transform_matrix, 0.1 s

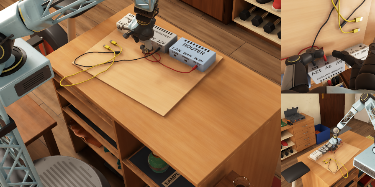R 674 14 70, 5 32 -95, 14 94 32, 22, tips 0 -24 158, 30 123 158, 0 21 160, -30 125 157. Camera -302 -1198 1380, 42 54 -72, 73 -68 -8
matrix: -0.988 0.144 0.051 0.674 0.153 0.936 0.316 0.014 -0.002 0.321 -0.947 0.070; gripper: 0.022; thumb: 0.000 -0.024 0.158; index: 0.030 0.123 0.158; middle: 0.000 0.021 0.160; ring: -0.030 0.125 0.157

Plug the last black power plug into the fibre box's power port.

matrix: -0.962 0.265 0.065 0.651 0.273 0.932 0.239 0.042 0.003 0.248 -0.969 0.071; index: 0.030 0.124 0.157; middle: 0.000 0.022 0.160; ring: -0.030 0.124 0.157
